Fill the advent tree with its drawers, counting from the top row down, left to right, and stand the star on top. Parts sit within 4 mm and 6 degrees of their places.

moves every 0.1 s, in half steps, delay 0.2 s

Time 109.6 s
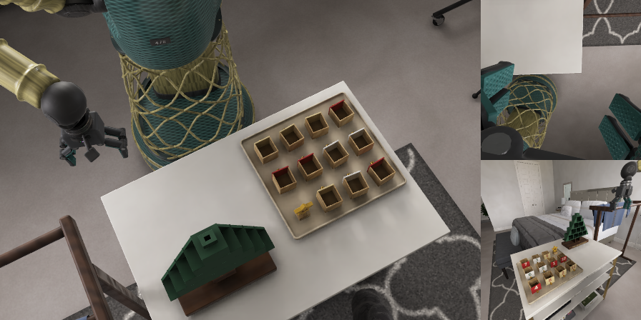C566 R397780382500600500401500486112e301696448

hold
B499500504
B496500515
B492500529
R505498502 B489500543
R505498502 B486499555
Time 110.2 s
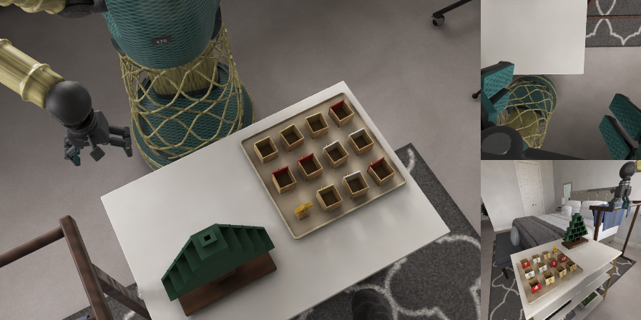C566 R401780383500600500401500483112e302696447

R504500500 B483499564
B481499570
B481499572
B481499572
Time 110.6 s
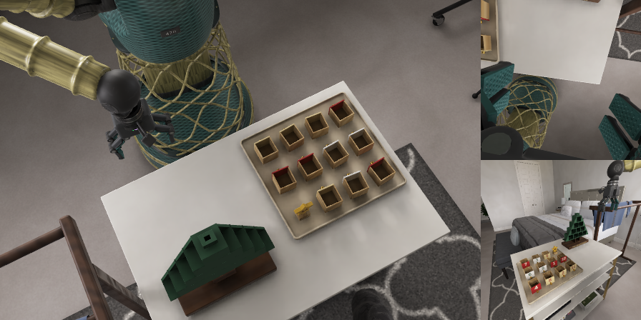C566 R428780389500600500406500466112e318696436

B482499568
B483499561
B486499552
B489499540
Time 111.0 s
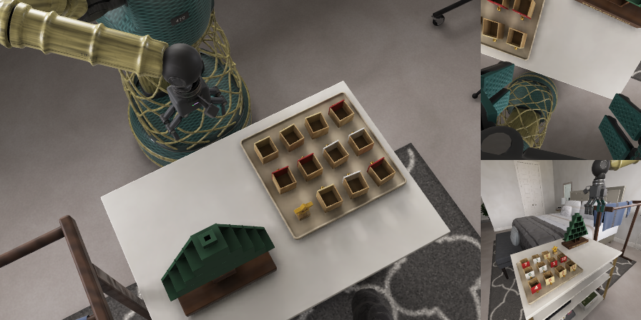C566 R458780404500600500415500447112e340696426

B493500525
R497500499 B497500511
R495500498
hold
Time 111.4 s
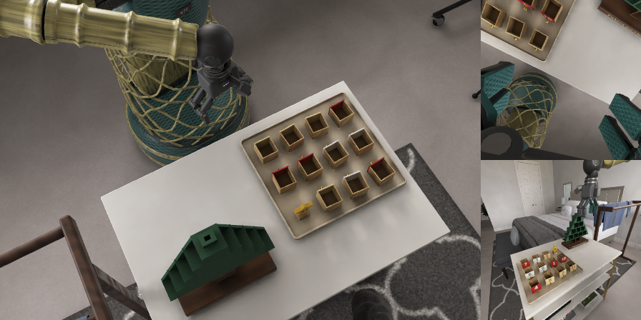C566 R471780414500600500421500439112e354696423

hold
hold
hold
R501502502
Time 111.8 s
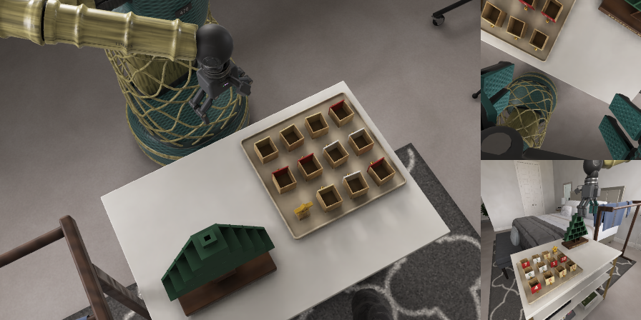C566 R470780413500600500421500438112e354696423

R506508504496502502500e511498499
R512516507491504504500e523498498
R520526513487508506500e535496499
R527536518485510505500e546496498
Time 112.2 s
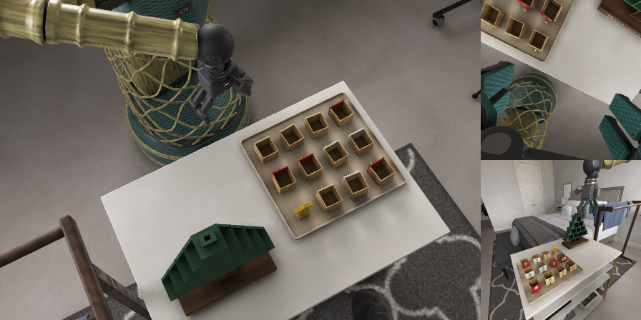C566 R471782414499600498420498439112e355696422

R534542524482510504500e556496497
R538548528477510502500e567498496
R543554534476510501500e573500495
R547556542476510496500e579504497
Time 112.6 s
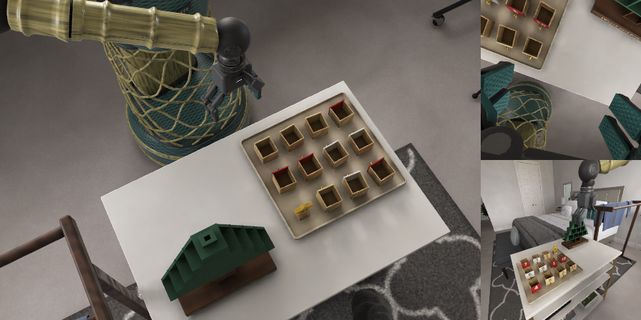C566 R477790418495599486417488446112e365695422

R550558547474508493500e583508497
R551560555477506489500e586512498
R552562561480504487500e587514500
R550560567483502484500e586518503
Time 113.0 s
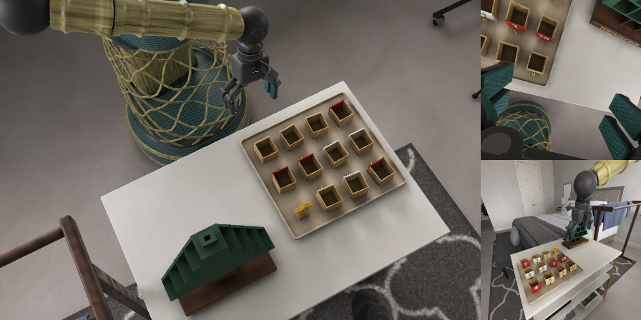C566 R488802427496594467413481455112e383696421

R548556570487500482500e581520503
R542552573490498480500e576522501
R537546571495498480500e568522503
R531542567498498481500e560522504
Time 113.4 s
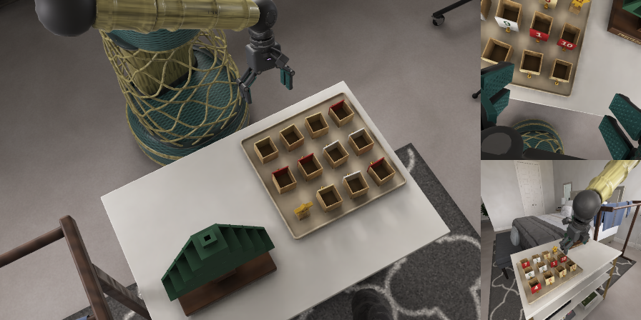C566 R498814440505590457410485459112e402699422

R526534558499498485500e548520503
R519526549501496488500e537516502
R513518536502498490500e525512501
R506510522
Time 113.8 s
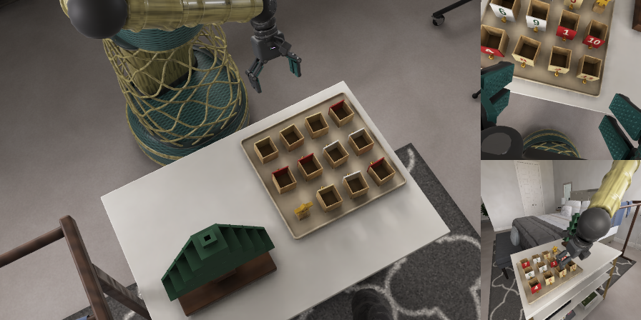C566 R505824456518587454409496458112e416703423

hold
hold
hold
R504506489500498500460
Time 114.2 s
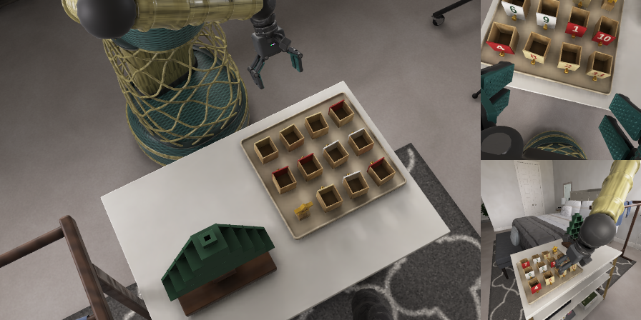C566 R507826459521587455409500458112e420705424

R509512478500498500460
R516522459503500501460e494524474
R522532440503498501477e493536463
R529538426503498501500e492538460
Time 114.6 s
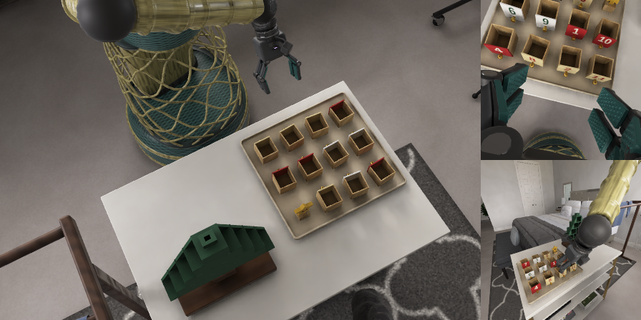C566 R508828456521587455410500457075e420706423

R530540421505498502500e492542461
R530540421e493544463
R530542419503498501500e497544466
R529542422503498501500e499542470
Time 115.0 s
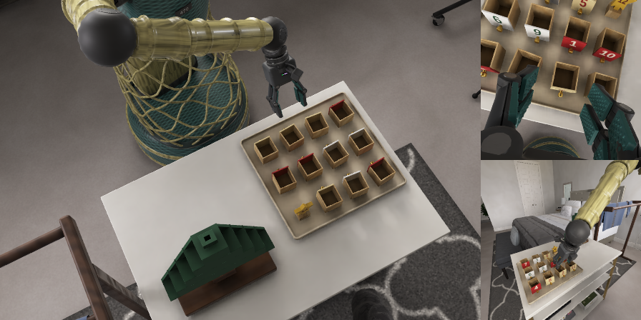C566 R514836440520589458410500456066e419715415

R530540425503498501500e499542471
R527538436e502538477
R518536447e507532483
R514530464e507524488
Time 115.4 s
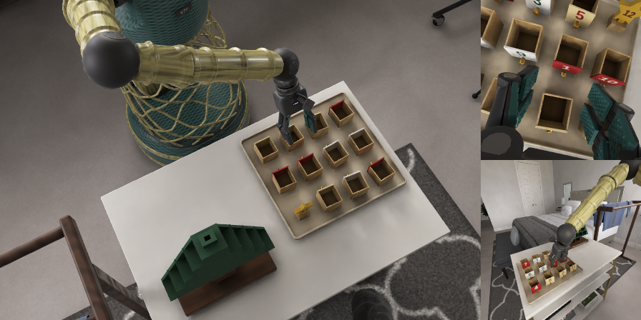C566 R521845423520590461411500455066e418724408

R508522480
hold
R500502500
hold
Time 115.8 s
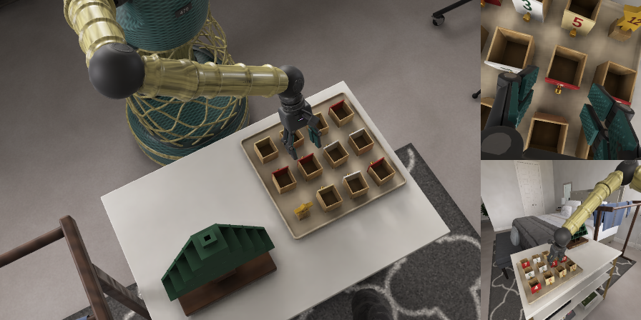C566 R523851416520590461411500455066e420730405

hold
hold
hold
R501498502
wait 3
R501512497
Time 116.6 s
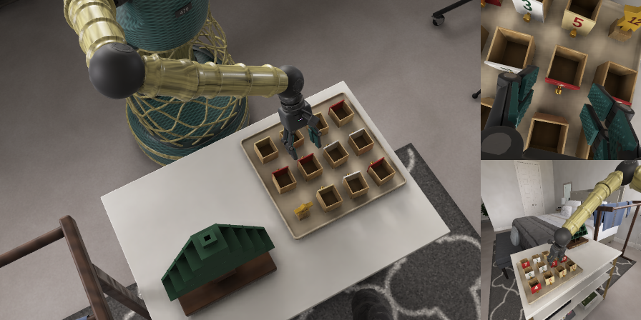C566 R523851416520590461411500454066e420730405

R500528496
R501540497
R501544497e514530491
R499540498501500502500
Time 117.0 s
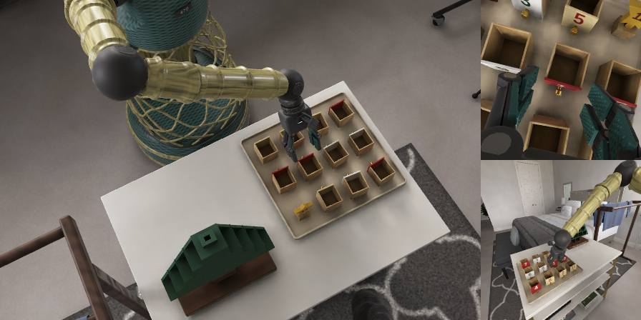C566 R523855415520590461411500455066e421732404

R500532500
R501514502
hold
R500500500
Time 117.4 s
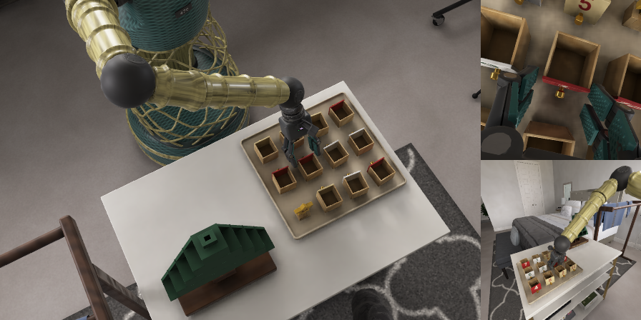C566 R523863415519590461411500455066e424737403

R500500500499500498483
hold
hold
hold
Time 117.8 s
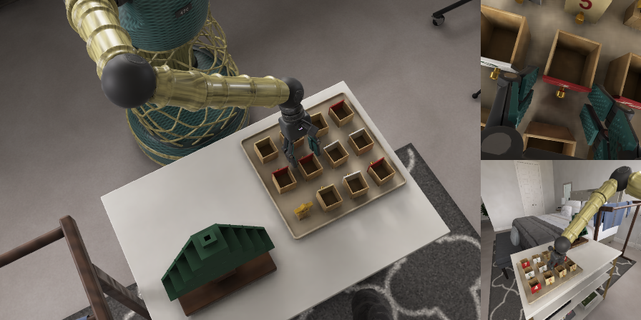C566 R523863415520590461411500455066e424737403

hold
R500500500500500500495
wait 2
R500484500
R500466500
R495436498e470466503
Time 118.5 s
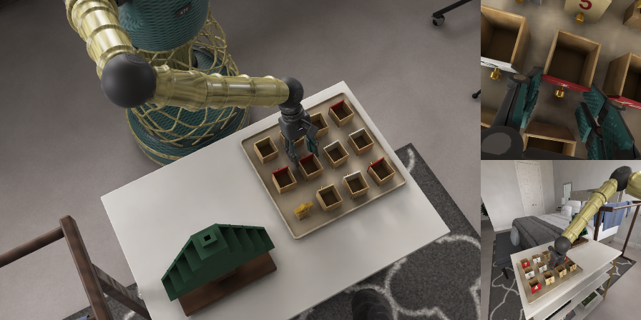C566 R523863415520590461411500455053e424737403

R487414491e453454503
R467410478e431450500
R449416469e416454496
R433430459e403462492
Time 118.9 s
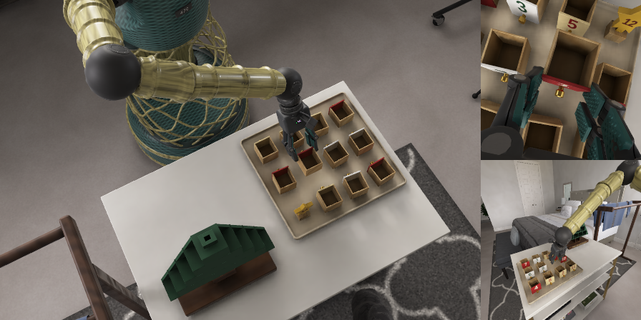C566 R522851414520590461411500455053e418730404

R423444451e396472488
R417454447e390480489
R417456447e392486493
R417456447501502502500e389490496
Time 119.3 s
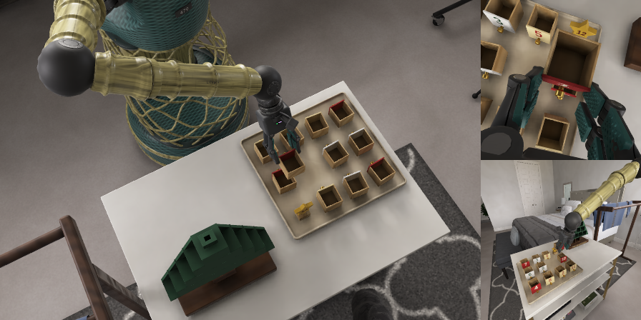C566 R506834404521590461411501454053e397722402

R417454447e391494500
R417454447e388498503
R417456447e389502505
R417456447e391506509
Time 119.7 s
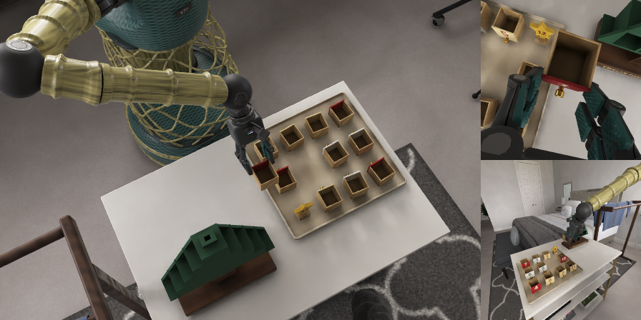C566 R490825394520590461411501455053e372720401

R417454447e390512511
R417454449e394516516
R417456449e398520519
R418456446e402526519
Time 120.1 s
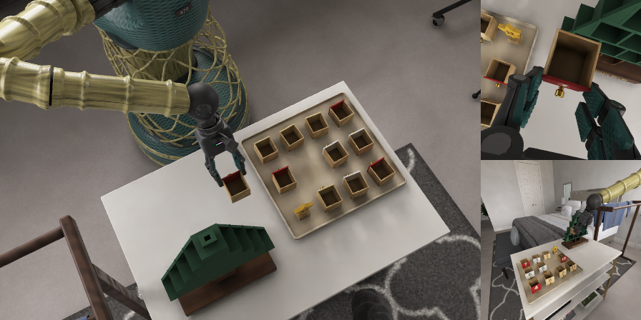C566 R469814381521590462411501455053e347721403

R422456445e411528519
R434462443e430526516
R452468443e452522510
R476478450
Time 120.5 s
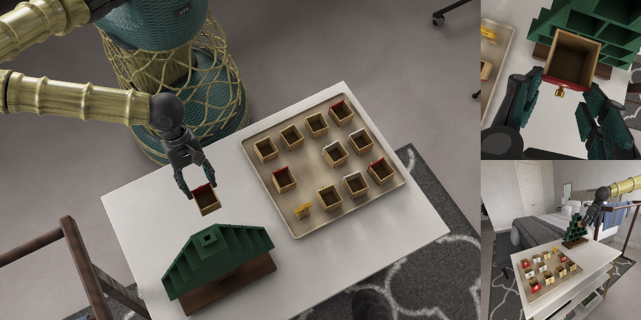C566 R451805370520590462411501455053e325727407

R497488462498500501500
R507496477
R508498485
R505500491
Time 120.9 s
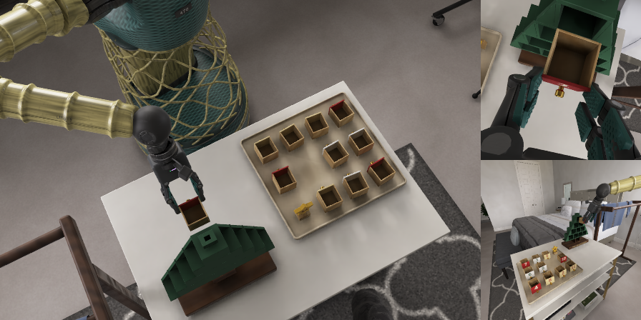C566 R447801360520590462411500455053e319730408

R504500494
hold
hold
hold
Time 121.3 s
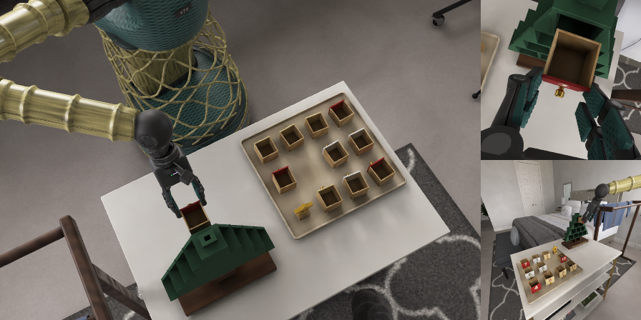C566 R448801358520590461411500455053e321730407

R504498500500498500500
R507500497
R508500494
R506498495
hold
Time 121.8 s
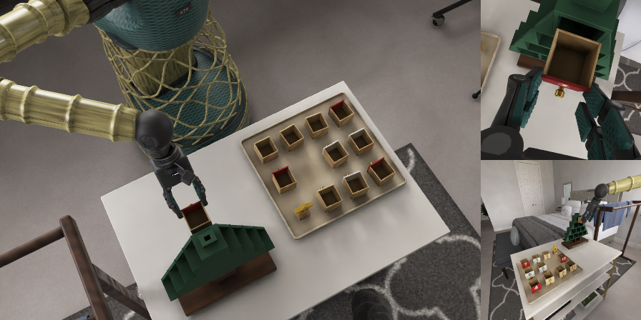C566 R448801357520590462411500454053e322730407

R500500500
R500500500
hold
hold
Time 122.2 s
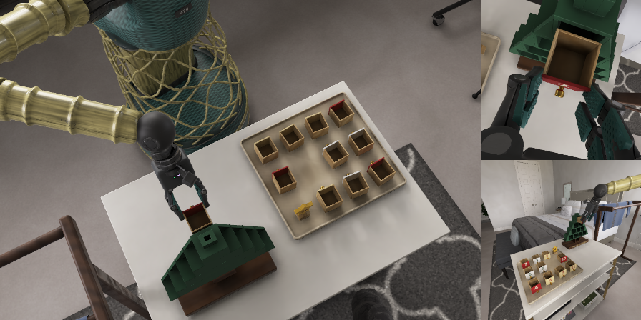C566 R449801356520590462411500454053e323730407

R502498499
R503500496
R505500496
R504500494
R505498488
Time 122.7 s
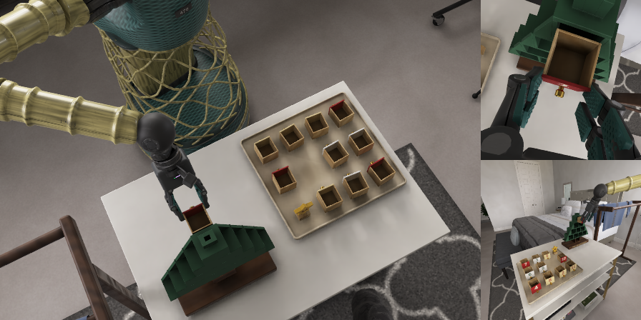C566 R449801356520590462411500454053e323729407

R509498482
R516500474e519504489
R520502468
R517500467
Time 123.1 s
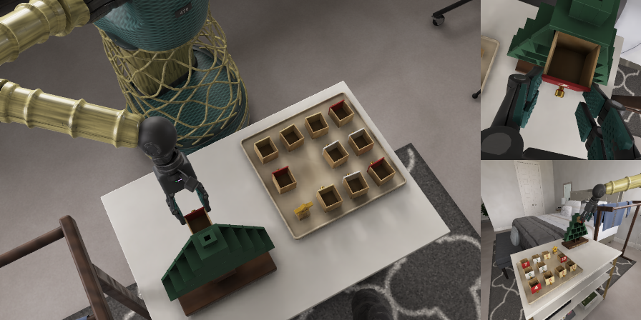C566 R450801353520590462411500454053e325729406

R515500475
R509500487
hold
hold
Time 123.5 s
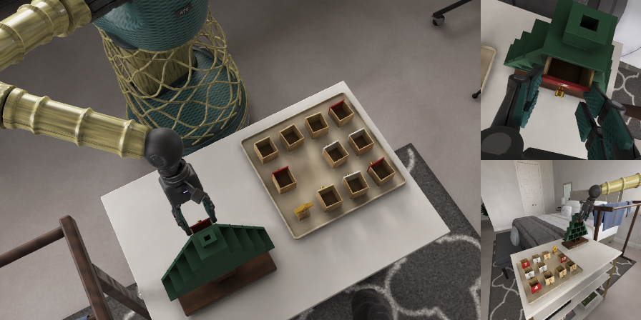C566 R454802346520590462411500454053e330729404

hold
R501498502500498500510
R500498500500498500509
hold
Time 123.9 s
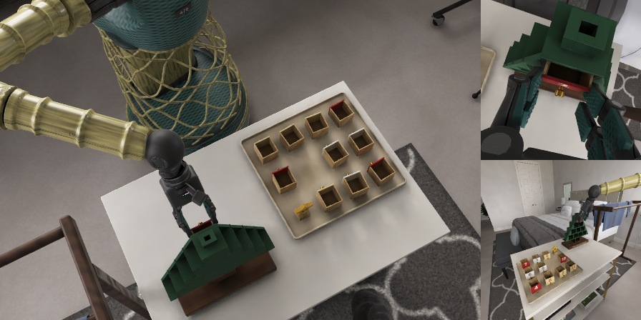C566 R454802346520590461411500454053e330729404

R501500502
R496500511
R490500525
R487500528
